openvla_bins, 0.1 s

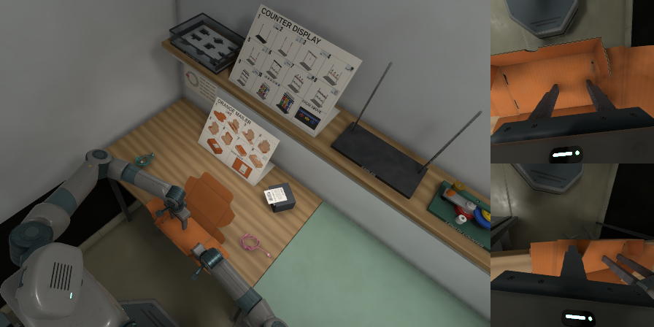R -212 419 1453, -35 22 91, -63 -78 -5, 0. L -320 281 1563, -11 56 82, -74 -60 31, 70. Base. Camera 2308, 11 -56 -82

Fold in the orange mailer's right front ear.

119 122 134 127 126 127 0 128 128 128 128 128 128 139 128 128 128
